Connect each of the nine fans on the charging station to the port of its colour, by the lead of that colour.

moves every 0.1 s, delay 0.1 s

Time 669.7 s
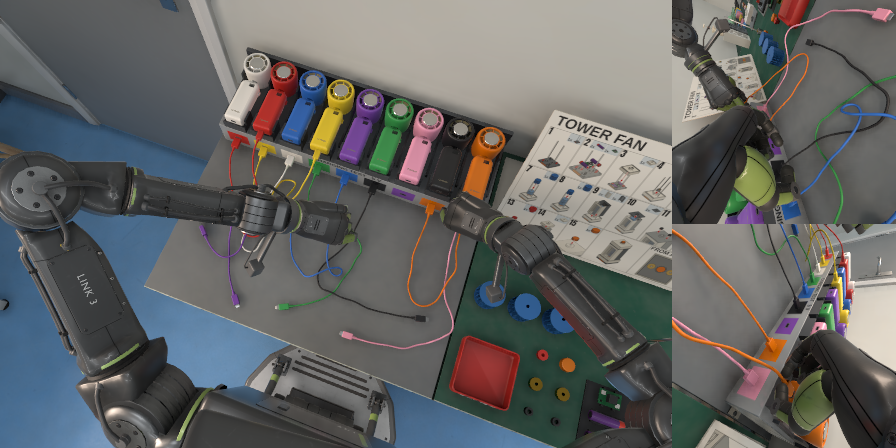C572 R568715327531580551408514536003t518533607i518557608m507545563r490542556l478542551e612656233 L499712319517588544406500535015t517474607i517432608m507457574r490460566l479461560e409624300

R501498501503500505500
R501498501501500501500
R501499501498500495500
R500499501499500497500
R500498502501500502500
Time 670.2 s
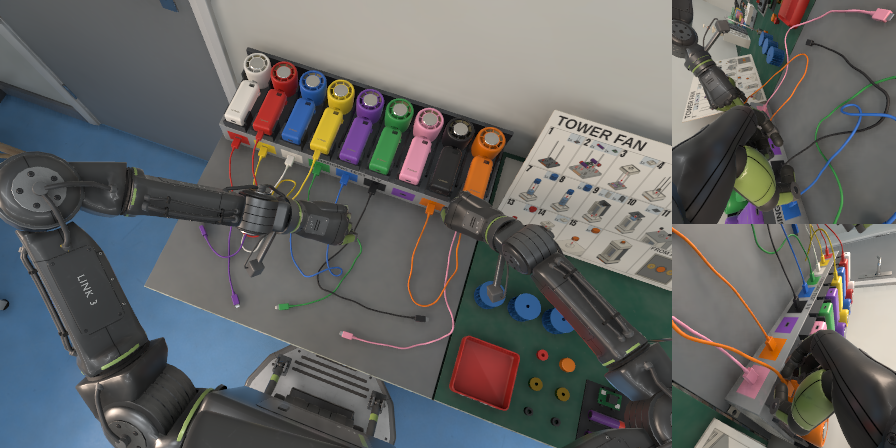C572 R568715328532580551408515535003t519533607i519556608m507545563r490542556l478542551e612656233 L499712319517588544406500535015t517474607i517432608m507457574r490460566l479461560e409624300

R501498501
hold
hold
hold
Rt499513493i502488494r500501500
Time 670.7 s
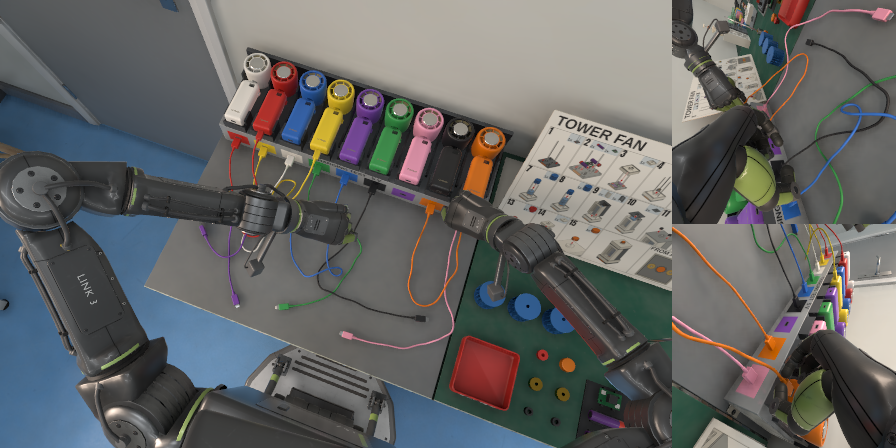C572 R568715328530580551407512536003t519533607i519556608m507545563r490542556l478542551e612657232 L499712320517588544406500535015t517474607i517432608m507457574r490460566l479461560e409624300

R500498500500500501500
R500498500501500503500i501488493
R500499500501500504500t501513493
R500499500499500498500
R500499501498500493500
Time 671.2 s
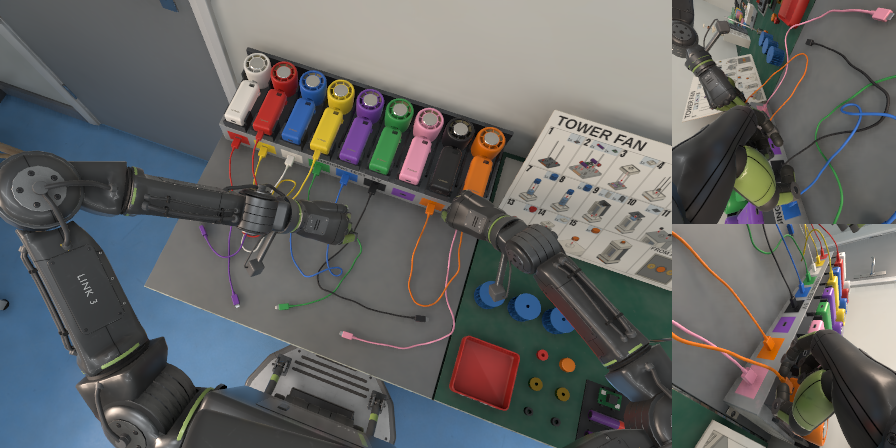C572 R568715328528581552407509536002t516534607i521556609m507545563r490543556l478542551e612657232 L499712319517588544406500535015t517474607i517432608m507457574r490460566l479461560e409624300

R500498502500500497500
R501498503502500504500
hold
R502499502500500499500
hold
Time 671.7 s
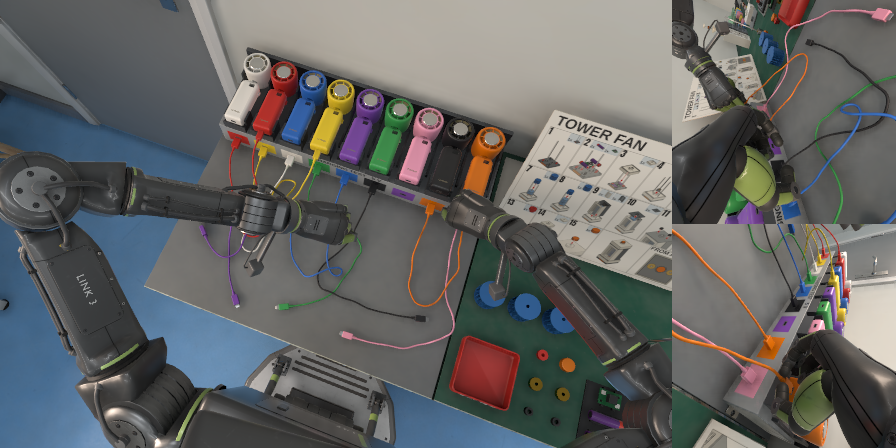C572 R569715329529581552407510535002t518534607i521556609m507545563r490543556l478542551e612657232 L499712319517588544406500535015t517474607i517432608m507457574r490460566l479461560e409624300

hold
hold
hold
hold
Rt502513494i500487491
Rt502512494i500488491
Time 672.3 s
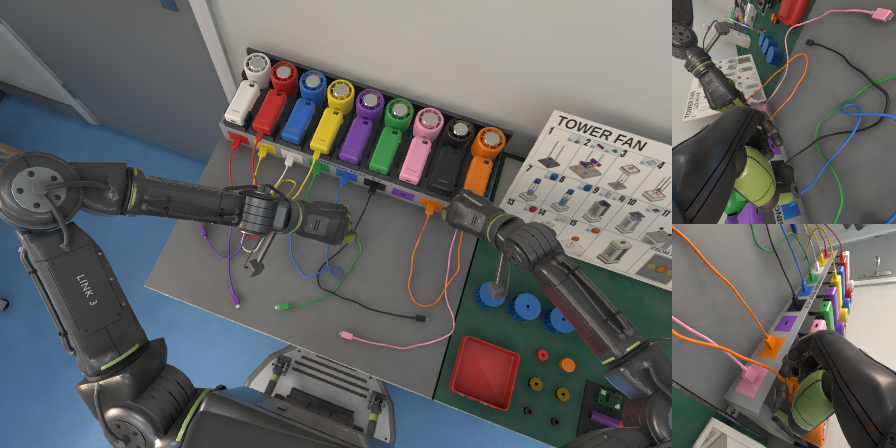C572 R569715329530580551407512535002t518534607i521556609m507545563r490543556l478542551e612657233 L499712319517588544406500535015t517474607i517432608m507457574r490460566l479461560e409624300

R500499500t502511495i500488492
R499499499i499489492
R499499498t502510495i500489493
R499499496e500496499
R497499493t501509496i496491494
